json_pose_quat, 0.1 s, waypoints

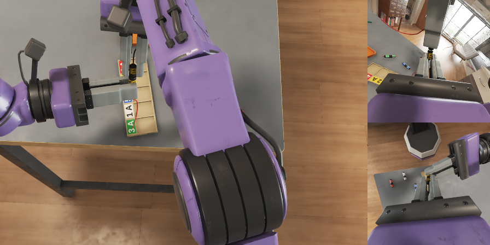R 521 -125 209, -39 17 -90, 14 98 13, 11. L 503 -111 170, 12 -98 -15, -92 -17 36, 11. Camera 200 -170 769, 36 -4 -93, -11 -99 0
{"right": {"position": [0.521, -0.125, 0.209], "rotation": [0.205, -0.057, -0.974, -0.078], "gripper": 0.011}, "left": {"position": [0.503, -0.111, 0.170], "rotation": [0.516, 0.650, -0.388, 0.400], "gripper": 0.011}}

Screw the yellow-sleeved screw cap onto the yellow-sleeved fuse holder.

{"right": {"rotation": [0.219, -0.459, -0.861, 0.017], "gripper": 0.000}, "left": {"position": [0.502, -0.111, 0.169], "rotation": [0.517, 0.651, -0.387, 0.398], "gripper": 0.000}}
